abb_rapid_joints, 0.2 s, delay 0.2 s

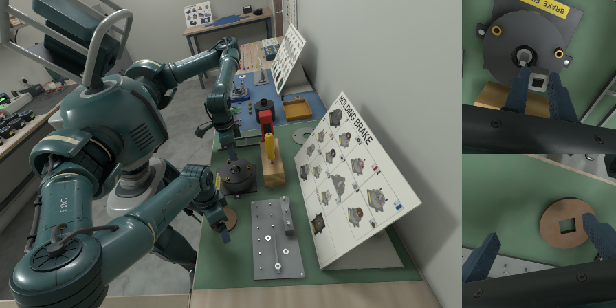R joints 105 50 -124 133 -98 66 -135, 316 -184 63, -1 2 -100, -59 81 2, 104. L joints 97 28 -102 122 -89 80 -73, 334 65 115, 0 1 -100, -24 97 1, 23. Torso joints 423. Base. Camera 526 -527 637, -24 73 -64, 97 14 -20
T_ROB_R: MoveAbsJ [104.8,50.5,-123.7,132.9,-97.9,66.4,-135.2], vmax, fine, tool0;
T_ROB_R: g_MoveTo 103.6;
T_ROB_L: MoveAbsJ [96.8,28.4,-101.6,122.2,-89.2,80.4,-72.9], vmax, fine, tool0;
T_ROB_L: g_MoveTo 23.5;
Set_torso [422.9];
Set_base [0.0,0.0,0.0];

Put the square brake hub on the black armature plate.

T_ROB_R: MoveAbsJ [104.7,50.5,-123.8,132.9,-98.0,66.3,-135.2], vmax, fine, tool0;
T_ROB_L: MoveAbsJ [95.5,23.8,-101.4,119.9,-90.3,80.0,-77.8], vmax, fine, tool0;
T_ROB_L: g_MoveTo 0.0;
